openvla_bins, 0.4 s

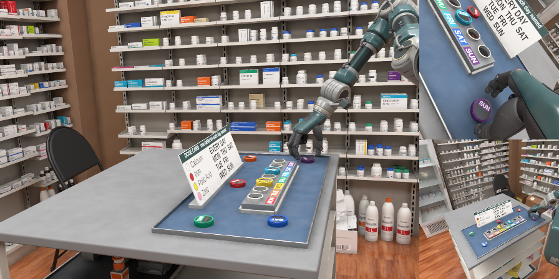R 319 47 1387, 5 97 22, -98 9 -18, 58, tips 15 10 125, 23 83 125, 6 83 125, -10 40 66, -22 39 59. Base. Camera 379, -5 -98 -21

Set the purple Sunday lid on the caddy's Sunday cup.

129 137 130 128 128 128 153 128 128 128 128 128 128 128 128 128 128 128 128 128 128 128 128 128 128
